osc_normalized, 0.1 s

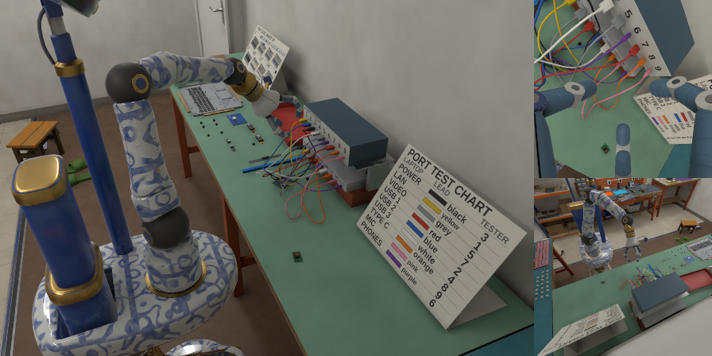R 489 255 1093, 65 -4 -76, 32 -90 31, 65, tips 0 -40 142, 35 20 142, -35 20 142. Base. Camera 28 -838 1722, 27 77 -57, 94 -35 -3

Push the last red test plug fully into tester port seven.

done
